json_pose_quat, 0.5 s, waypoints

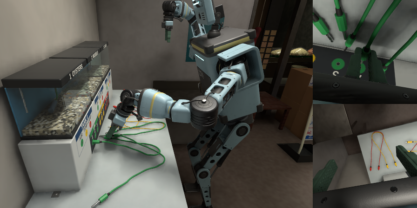R 295 -316 401, 0 0 -100, 0 100 0, 110. L 626 331 50, 50 2 -87, -1 100 1, 14. Base. Camera 479 1061 545, -8 -90 -42, -100 7 3
{"right": {"position": [0.295, -0.316, 0.401], "rotation": [0.000, 0.000, -1.000, 0.000], "gripper": 0.110}, "left": {"position": [0.626, 0.331, 0.050], "rotation": [0.257, -0.003, 0.966, 0.007], "gripper": 0.014}, "base": [0.000, 0.000, 0.000]}

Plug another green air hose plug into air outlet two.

{"left": {"position": [0.632, 0.330, 0.050], "rotation": [0.260, -0.004, 0.966, 0.006], "gripper": 0.000}}
